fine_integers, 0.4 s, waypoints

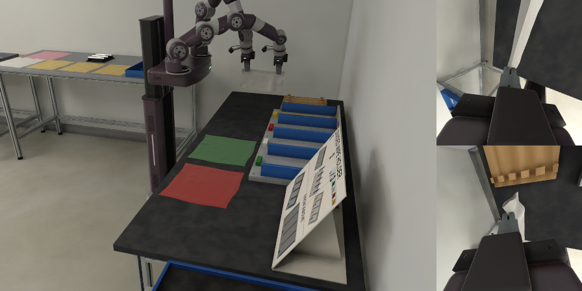R 533 177 1033, -1 38 -92, -1 -92 -38, 2. L 349 180 1036, 0 38 -92, 1 -92 -38, 2. Base. Camera 754 -1917 1567, -24 87 -44, 96 27 0
53346,17719,103320,-27497,97,125,228,34897,17978,103572,-27496,-70,-24,228,0,0,0

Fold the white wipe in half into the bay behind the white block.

53808,18540,103567,-27037,83,72,93,35361,18772,103796,-27113,-94,-72,0,-12,12,0
